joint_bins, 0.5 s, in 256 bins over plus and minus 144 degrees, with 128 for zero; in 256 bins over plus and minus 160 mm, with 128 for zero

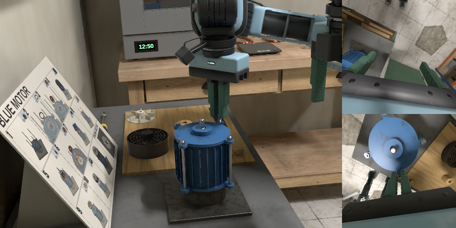R joints 132 22 -84 86 101 -101 -149, 533 -90 178, 0 0 -100, 56 -83 0, 9. L joints 143 36 -82 106 115 -105 76, 430 144 251, 0 0 -100, 0 100 0, 110. Torso joints 378. Base. Camera 837 624 479, -25 -90 -36, -95 29 -6

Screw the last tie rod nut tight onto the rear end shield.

127 128 128 129 127 129 128 15 128 128 128 128 128 128 128 255 128 128 128 128
